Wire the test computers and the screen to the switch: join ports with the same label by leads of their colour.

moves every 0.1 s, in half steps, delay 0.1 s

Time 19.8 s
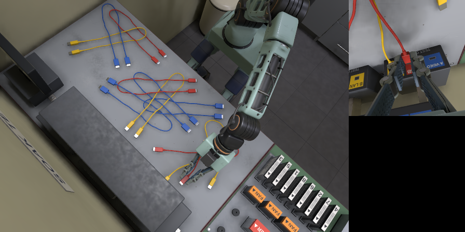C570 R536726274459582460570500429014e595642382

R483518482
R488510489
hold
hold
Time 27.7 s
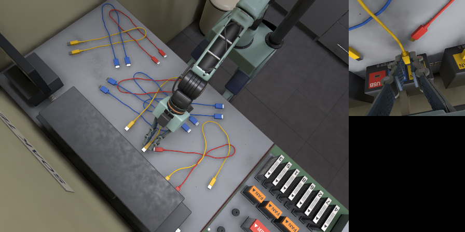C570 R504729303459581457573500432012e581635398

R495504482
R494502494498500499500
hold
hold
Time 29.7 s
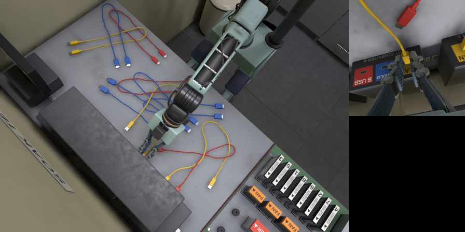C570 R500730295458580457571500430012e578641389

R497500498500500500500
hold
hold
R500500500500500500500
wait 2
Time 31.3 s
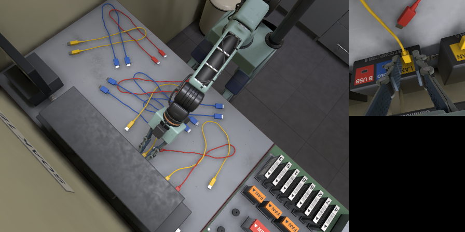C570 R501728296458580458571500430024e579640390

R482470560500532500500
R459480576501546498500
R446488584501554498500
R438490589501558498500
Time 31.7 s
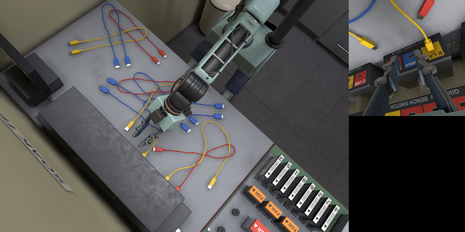C570 R495723310449581470550499413030e585636393

R438490589501560498500
R437490590503560499500
R441490588503560499500
R441490588501560498500
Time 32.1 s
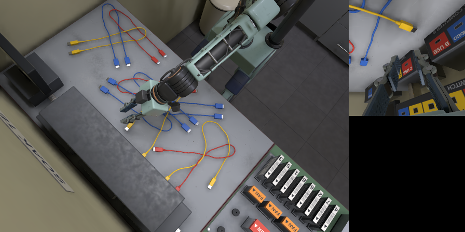C570 R481720330442581496507500400030e587639388

R438492589500558500500
R438492589500558500500
R445500579501550498500
R450508568501540498500
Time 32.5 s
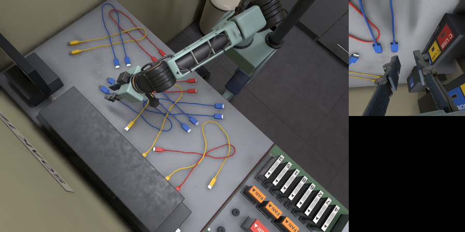C570 R467718351447582523460500408030e578648380

R461514548500528500500
R476516525
R491512511502504501500
hold
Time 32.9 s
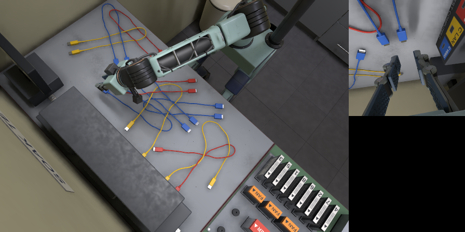C570 R461721358451582529449500414030e572651379

hold
hold
R498514499500504500500
R498530499500506500500
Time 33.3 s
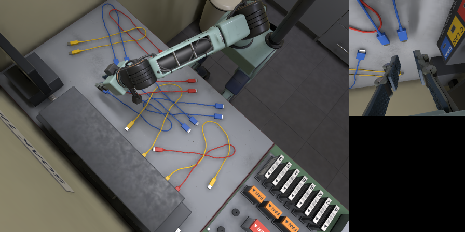C570 R461722358451582530448500415030e572652378

R499548497500506500500
R501554498499506502500
R500552500
R500540500
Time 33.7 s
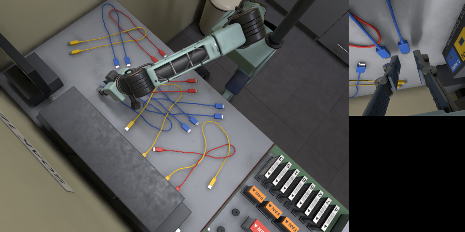C570 R461732358452582533444500417030e571656375

R500528500498500499500
R500516500
R500506500
R500504500500500500470
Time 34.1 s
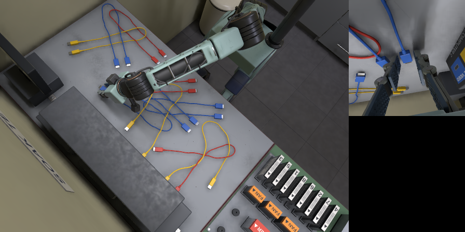C570 R461737358452582532444500417030e571658374

hold
hold
hold
hold
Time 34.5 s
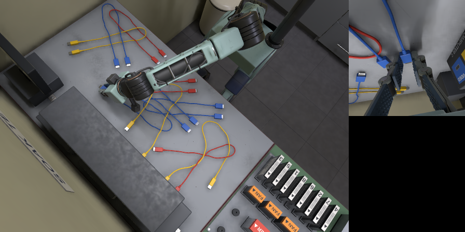C570 R461737358453582533443500418019e571658374

hold
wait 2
R503494495
R508486491500496500500
R508476491500488500500
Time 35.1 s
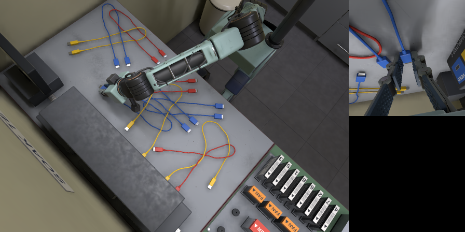C570 R462736357452582532444500417018e572657374

R504472493500478500500
R495478497500466500500
R488486497500454500500
R481492499500450500500
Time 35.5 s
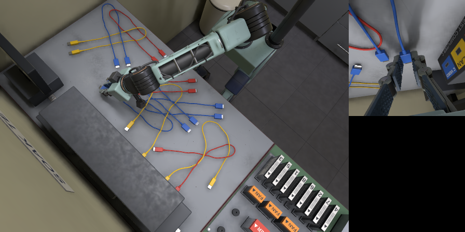C570 R462732356448582524458500409018e574651378

R478494500500448500500
R478496500500446500500
R480496501500446500500
R480494501500444500500
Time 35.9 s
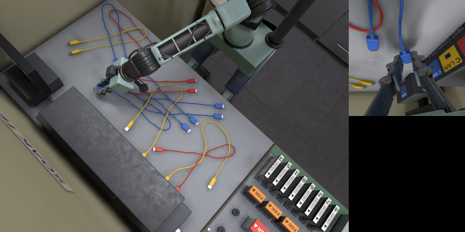C570 R458731356443582503496500400018e572642390

R481494499500446500500
R480494501500446500500
R478494500500444500500
R479494498498446499500
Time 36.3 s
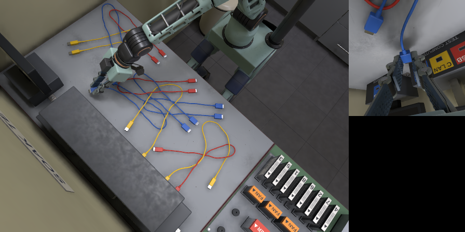C570 R454730356446582480536501407018e564638406

R479496498498450499500
R479498496499460502500
R481502492499472502500
R488506489500486500500
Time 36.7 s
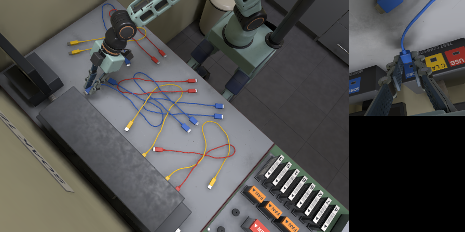C570 R449729355457582462566500425018e552640420

R491506492500494500500
R494502494
hold
hold
